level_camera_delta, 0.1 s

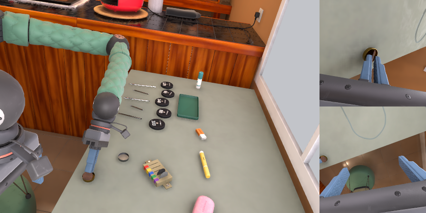R -205 408 292, 0 100 0, -25 0 -97, 110. L -148 622 587, -13 76 -63, -16 -64 -75, 6. Camera 1431, 6 53 85, 99 -12 0

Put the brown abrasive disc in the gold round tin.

R500500500500500500500 L501495506500500500502
